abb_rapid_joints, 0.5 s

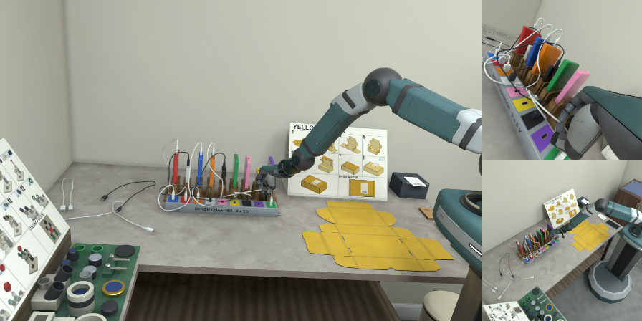R joints 54 68 80 -15 14, 486 -558 79, 22 -7 -97, 41 -90 16, 0, tips 17 34 107, 20 49 107, 6 43 74. Torso joints 767. Base. Camera 695 742 707, -9 -93 -37, -99 6 10
MoveAbsJ [54.5,68.1,79.5,-14.6,13.7], vmax, fine, tool0;
g_MoveTo 0.0;
Set_thumb [17.0,34.1,106.7];
Set_index [19.5,48.9,107.2];
Set_middle [6.0,43.5,74.1];
Set_torso [767.3];
Set_base [0.0,0.0,0.0];

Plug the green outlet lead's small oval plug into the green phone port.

Set_thumb [18.8,48.3,99.5];
Set_index [21.3,38.9,99.8];
Set_middle [6.0,43.6,71.2];
